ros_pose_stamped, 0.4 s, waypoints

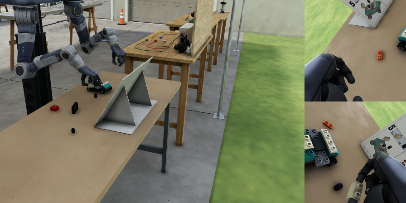R 449 -152 73, 0 0 -100, 82 58 0, 16, tips 17 25 107, 18 67 108, 7 45 62, -10 43 56, -22 42 51. L 442 172 112, 0 0 -100, -92 39 0, 13, tips 17 -27 107, 17 -67 107, 7 -44 74, -10 -40 66, -21 -39 60. Base. Camera 1378 -1465 684, -35 85 -40, 92 40 4
right_pose: {position: {x: 0.4486, y: -0.1516, z: 0.0733}, orientation: {x: 0.459, y: 0.888, z: -0.001, w: 0.001}}
right_gripper: {position: 0.0161}
right_thumb: {thumb_x: 0.0170, thumb_y: 0.0251, thumb_z: 0.1066}
right_index: {index_x: 0.0177, index_y: 0.0672, index_z: 0.1078}
right_middle: {middle_x: 0.0065, middle_y: 0.0451, middle_z: 0.0624}
right_ring: {ring_x: -0.0105, ring_y: 0.0426, ring_z: 0.0560}
right_little: {little_x: -0.0220, little_y: 0.0418, little_z: 0.0507}
left_pose: {position: {x: 0.4420, y: 0.1718, z: 0.1120}, orientation: {x: -0.554, y: 0.833, z: -0.002, w: 0.000}}
left_gripper: {position: 0.0132}
left_thumb: {thumb_x: 0.0173, thumb_y: -0.0268, thumb_z: 0.1066}
left_index: {index_x: 0.0174, index_y: -0.0666, index_z: 0.1075}
left_middle: {middle_x: 0.0066, middle_y: -0.0435, middle_z: 0.0740}
left_ring: {ring_x: -0.0099, ring_y: -0.0397, ring_z: 0.0661}
left_little: {little_x: -0.0210, little_y: -0.0387, little_z: 0.0600}
base: {forward: 0.0000, left: 0.0000, turn_left: 0.000}

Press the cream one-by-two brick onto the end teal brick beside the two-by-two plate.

right_pose: {position: {x: 0.4150, y: -0.0852, z: 0.0859}, orientation: {x: 0.203, y: 0.979, z: -0.002, w: 0.000}}
right_gripper: {position: 0.0010}
right_thumb: {thumb_x: 0.0171, thumb_y: 0.0340, thumb_z: 0.1031}
right_index: {index_x: 0.0185, index_y: 0.0577, index_z: 0.1041}
right_middle: {middle_x: 0.0066, middle_y: 0.0444, middle_z: 0.0632}
right_ring: {ring_x: -0.0107, ring_y: 0.0428, ring_z: 0.0557}
right_little: {little_x: -0.0216, little_y: 0.0418, little_z: 0.0507}
left_pose: {position: {x: 0.4420, y: 0.1719, z: 0.1121}, orientation: {x: -0.554, y: 0.833, z: -0.002, w: 0.001}}
left_gripper: {position: 0.0129}
left_thumb: {thumb_x: 0.0172, thumb_y: -0.0267, thumb_z: 0.1066}
left_index: {index_x: 0.0174, index_y: -0.0669, index_z: 0.1074}
left_middle: {middle_x: 0.0066, middle_y: -0.0432, middle_z: 0.0734}
left_ring: {ring_x: -0.0100, ring_y: -0.0399, ring_z: 0.0655}
left_little: {little_x: -0.0211, little_y: -0.0391, little_z: 0.0597}
